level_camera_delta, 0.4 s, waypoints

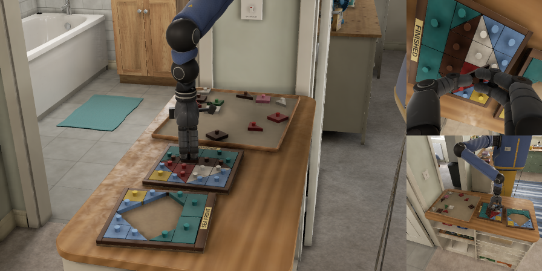R -57 712 1418, 0 100 0, 9 0 -100, 2, tips 0 -15 158, 15 10 159, -15 10 159. Base. Camera 777, -1 42 91, 100 2 0

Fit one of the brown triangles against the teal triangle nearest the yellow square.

R470502382500497500498t500501499i500499500m500499500 B500501500
